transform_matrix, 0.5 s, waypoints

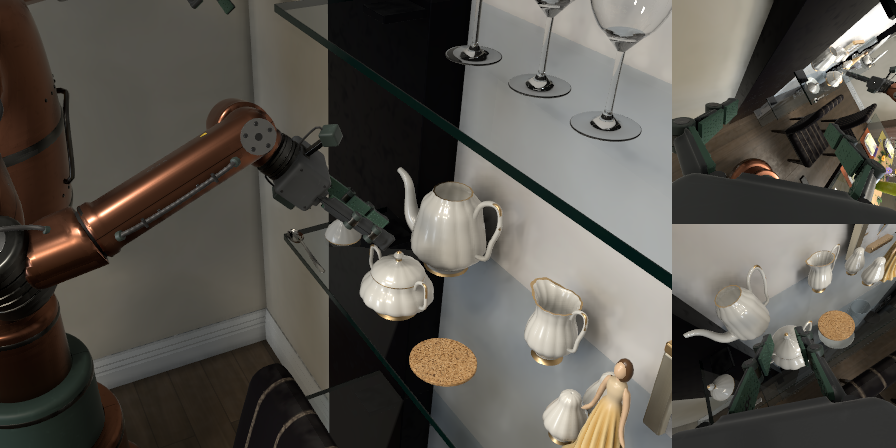R 551 -635 155, 70 -26 -67, -34 -94 0, 40. L 546 58 305, 32 -68 -66, -68 -65 35, 138. Camera 63 -1468 777, 38 75 -54, 89 -45 0
right matrix: 0.627 -0.340 0.701 0.551 -0.224 -0.940 -0.256 -0.635 0.746 0.003 -0.666 0.155; gripper: 0.040
left matrix: 0.664 -0.675 0.322 0.546 -0.331 -0.652 -0.682 0.058 0.671 0.346 -0.656 0.305; gripper: 0.138

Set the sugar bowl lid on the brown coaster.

right matrix: 0.630 -0.340 0.698 0.580 -0.230 -0.941 -0.250 -0.645 0.742 -0.003 -0.671 0.118
left matrix: 0.664 -0.675 0.322 0.546 -0.331 -0.651 -0.683 0.058 0.671 0.347 -0.656 0.305
